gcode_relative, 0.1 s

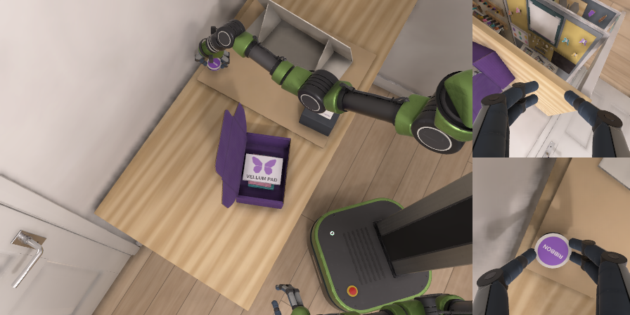R 527 -805 854, -4 -15 -99, -97 26 0, 48, tips 0 -31 145, 12 35 146, -12 34 146. L 534 56 850, 25 -71 -66, 53 67 -52, 40, tips 0 29 146, 12 -28 146, -12 -28 146. Base. Camera 657 25 2144, -8 -32 -94, -97 26 0

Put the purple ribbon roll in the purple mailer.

T1 G91 G1 X-1.3 Y11.0 Z8.6 A-1.1 B-1.4 C0.0 S33.8
T2 G91 G1 X0.0 Y0.0 Z0.0 A0.0 B0.0 C0.0 S40.3
